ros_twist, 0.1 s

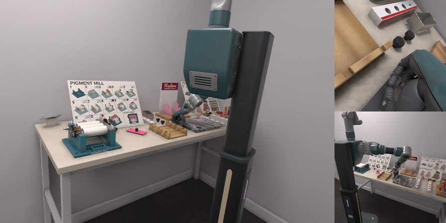R 397 -372 804, 0 -1 -100, 100 8 -1, 0, tips 18 35 106, 19 52 107, 7 45 63, -10 42 56, -22 42 50. Base. Camera -266 738 1213, 55 -80 -24, -81 -58 9

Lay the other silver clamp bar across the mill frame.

twist: {linear: {x: 0.099, y: -0.041, z: 0.001}, angular: {x: 0.00, y: 0.00, z: 0.00}}
gripper: {position: 0.000}
thumb: {thumb_x: 0.000, thumb_y: 0.000, thumb_z: 0.000}
index: {index_x: 0.000, index_y: 0.000, index_z: 0.000}
middle: {middle_x: 0.000, middle_y: 0.000, middle_z: 0.000}
ring: {ring_x: 0.000, ring_y: 0.000, ring_z: 0.000}
little: {little_x: 0.000, little_y: 0.000, little_z: 0.000}
cmd_vel: {linear: {x: 0.000, y: 0.000}, angular: {z: 0.00}}
